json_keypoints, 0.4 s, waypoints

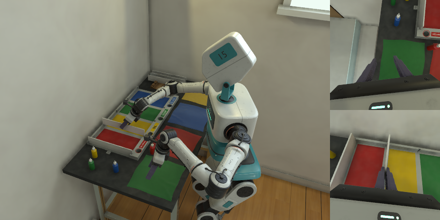R 647 -194 880, 52 -25 -82, -42 -91 0, 5. L 474 254 959, 34 -6 -94, -18 -98 0, 64. Base. Camera 455 1217 2058, -4 -80 -60, -100 5 1
{"right": {"points": [585.4, -164.8, 978.0, 652.8, -182.8, 879.5, 642.1, -205.7, 879.6]}, "left": {"points": [433.3, 261.0, 1072.2, 466.2, 212.8, 959.2, 481.1, 295.5, 959.5]}, "base": [0.0, 0.0, 0.000]}

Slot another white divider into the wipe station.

{"right": {"points": [584.2, -164.5, 973.1, 650.5, -184.8, 874.6, 641.9, -203.2, 874.7]}, "left": {"points": [433.1, 261.1, 1072.2, 466.1, 212.9, 959.3, 481.1, 295.5, 959.6]}}
